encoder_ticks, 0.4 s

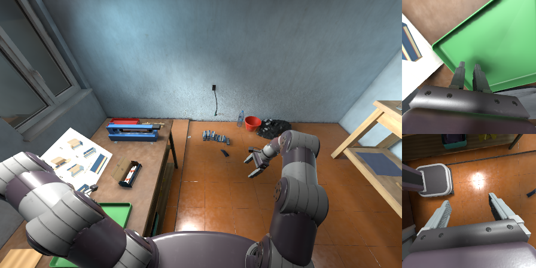R joints 21 52 17 72 29 53 45, 506 -266 117, -2 42 -91, 100 6 0, 88. L joints 61 39 26 94 -22 17 99, 238 563 93, -5 14 -99, -64 -76 -8, 22. Torso joints 789. Base. Camera 25 3 850, 72 2 -69, 3 -100 0
2286,2644,2243,2871,2381,2646,2557,88,2746,2488,2342,3116,1801,2239,3178,22,789,0,0,2048

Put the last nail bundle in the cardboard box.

2285,2644,2243,2871,2380,2645,2557,88,2904,2527,2304,3106,1766,2204,2913,22,789,0,0,2048
